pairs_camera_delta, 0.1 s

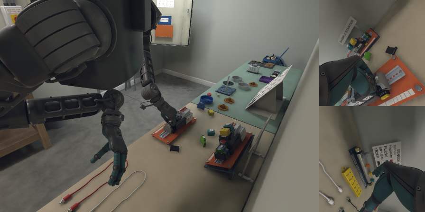R -172 201 578, -49 87 -8, 76 38 -52, 96, tips 15 -12 123, 21 106 124, 4 106 125, -13 107 122. L 61 97 1042, 16 67 72, -84 -29 45, 10, tips 12 -30 123, 16 -66 125, 6 -45 63, -10 -43 55. Base. Camera 687, 2 -86 -51

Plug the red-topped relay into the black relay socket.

R: position x=+0 y=+0 z=+0 thumb thumb_x=+0 thumb_y=+0 thumb_z=+0 index index_x=+0 index_y=+0 index_z=+0 ring ring_x=+0 ring_y=+0 ring_z=+0 | L: position x=-1 y=+0 z=+2 rotation rx=+0.0 ry=+0.1 rz=+0.0 grip=-10 thumb thumb_x=+10 thumb_y=-41 thumb_z=-22 index index_x=+9 index_y=+45 index_z=-25 middle middle_x=+0 middle_y=+0 middle_z=+0 ring ring_x=+0 ring_y=+0 ring_z=+0 | base forward=+0 left=+0 turn_left=+0.0
